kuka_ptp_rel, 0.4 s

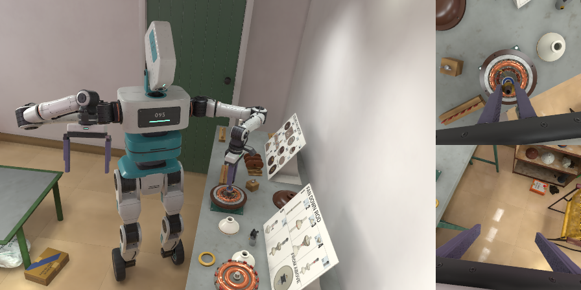R joints 113 72 -77 120 -88 106 -113, 425 -348 319, 39 -12 -91, -34 -94 -3, 128. L joints 88 63 -84 115 91 -94 92, 408 282 134, 0 0 -100, 64 -77 0, 28. Torso joints 397. Base. Camera 1497 -395 1024, -77 41 -48, 41 90 11

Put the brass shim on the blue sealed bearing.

R: PTP_REL {A1 -0.08, A2 0.10, A3 -0.04, A4 0.12, A5 -0.06, A6 -0.11, A7 0.02}
L: PTP_REL {A1 -3.20, A2 0.06, A3 -1.53, A4 0.10, A5 -3.19, A6 3.34, A7 -0.07}
L: GRIP(19.7)
SET_torso({t1 0.9})
